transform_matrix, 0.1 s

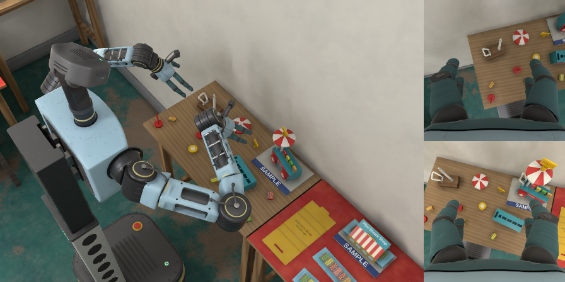R 485 -149 238, 57 15 -81, 26 -97 0, 112, tips 19 -66 131, 19 66 131, -19 66 131, -19 -66 131. L 486 154 238, 56 -15 -81, -25 -97 0, 112, tips 19 66 131, 19 -66 131, -19 -66 131, -19 66 131. Base. Camera -186 -909 1578, 35 46 -81, 78 -63 -2
right matrix: 0.780 0.261 0.569 0.485 0.213 -0.965 0.152 -0.149 0.589 0.003 -0.808 0.238; gripper: 0.112; thumb: 0.019 -0.066 0.131; index: 0.019 0.066 0.131; middle: -0.019 0.066 0.131; ring: -0.019 -0.066 0.131
left matrix: 0.786 -0.253 0.564 0.486 -0.205 -0.967 -0.148 0.154 0.583 0.001 -0.812 0.238; gripper: 0.112; thumb: 0.019 0.066 0.131; index: 0.019 -0.066 0.131; middle: -0.019 -0.066 0.131; ring: -0.019 0.066 0.131
base: 0.000 0.000 0.000

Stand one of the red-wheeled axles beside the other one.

right matrix: 0.779 0.262 0.569 0.485 0.213 -0.965 0.152 -0.148 0.589 0.003 -0.808 0.239
left matrix: 0.739 -0.304 0.601 0.482 -0.234 -0.953 -0.194 0.128 0.631 0.003 -0.776 0.203; gripper: 0.093; thumb: 0.019 0.054 0.131; index: 0.019 -0.054 0.131; middle: -0.019 -0.054 0.131; ring: -0.019 0.054 0.131
